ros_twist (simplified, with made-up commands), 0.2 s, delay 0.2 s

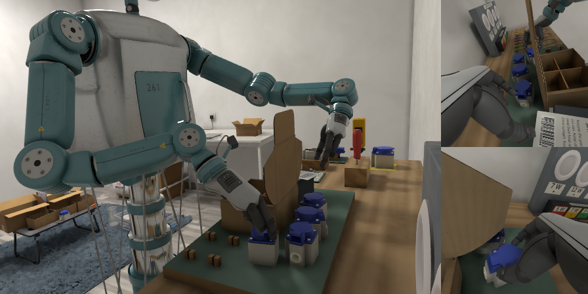R 483 -171 870, 24 35 -91, 82 -57 -1, 30, tips 15 16 125, 15 78 126, 6 44 74. L 531 151 937, -38 -15 -91, -38 93 0, 44, tips 15 -6 124, 16 -87 126, 6 -43 74. Base. Camera 701 -682 1139, -50 85 -18, 87 49 -8

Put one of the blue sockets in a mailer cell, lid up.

right_twist: {linear: {x: 0.000, y: 0.000, z: 0.000}, angular: {x: 0.00, y: 0.00, z: 0.00}}
right_gripper: {position: 0.013}
right_thumb: {thumb_x: 0.002, thumb_y: 0.049, thumb_z: -0.005}
right_index: {index_x: 0.003, index_y: -0.016, index_z: -0.007}
right_middle: {middle_x: 0.000, middle_y: 0.000, middle_z: -0.007}
left_twist: {linear: {x: 0.000, y: 0.000, z: 0.000}, angular: {x: 0.00, y: 0.00, z: 0.00}}
left_gripper: {position: 0.044}
left_thumb: {thumb_x: 0.000, thumb_y: 0.000, thumb_z: 0.000}
left_index: {index_x: 0.000, index_y: 0.000, index_z: 0.000}
left_middle: {middle_x: 0.000, middle_y: 0.000, middle_z: 0.000}
cmd_vel: {linear: {x: 0.000, y: 0.000}, angular: {z: 0.00}}
